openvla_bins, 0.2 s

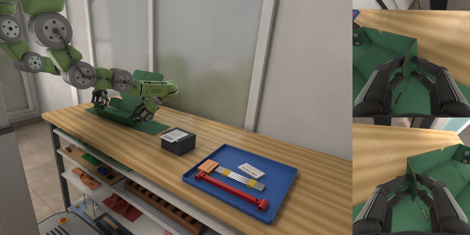R -223 5 1231, -76 62 21, -37 -67 64, 1, tips 19 -8 147, 18 9 148, -18 9 147, -18 -8 144. L -478 -69 1402, 18 89 -42, -93 29 22, 2, tips 19 8 145, 18 -10 147, -18 -11 147, -18 7 145. Base. Camera 508, 3 -93 -36

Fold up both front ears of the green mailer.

132 131 125 129 146 144 19 128 123 129 128 133 128 128 133 128 128 124 129 123 128 132 120 108 117 21 128 133 129 128 123 129 128 124 128 128 132 129 128 128 128
